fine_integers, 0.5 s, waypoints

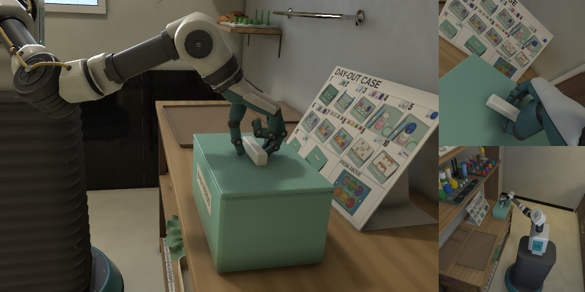R 527 -617 944, 3 0 -100, 100 -7 3, 32, tips 15 23 124, 24 70 125, 6 71 125, -10 41 65, -22 40 58. Base. Camera 283 -1245 1186, 26 91 -34, 97 -26 4
52744,-61668,94393,22855,21259,299,3233,1481,2306,12401,2371,7026,12524,648,7052,12510,-977,4102,6493,-2187,3963,5796,0,0,0

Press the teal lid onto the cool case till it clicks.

51858,-61669,99687,22856,21261,299,4211,1480,1769,12402,2368,7639,12524,649,7596,12512,-977,4003,6588,-2134,3872,5939,2,1,1
